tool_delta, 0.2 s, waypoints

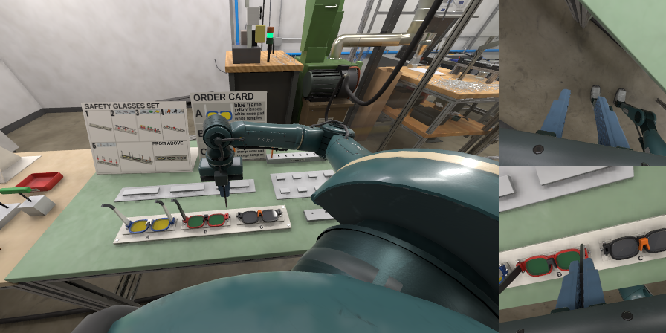R -76 401 327, -1 100 -1, 100 2 9, 5. L -525 394 43, 0 100 1, 82 0 57, 32. Base. Head -40 42. Camera 525, 0 67 74, 100 0 0

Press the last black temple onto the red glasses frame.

R489498503500500500495 L500500500 B500500500
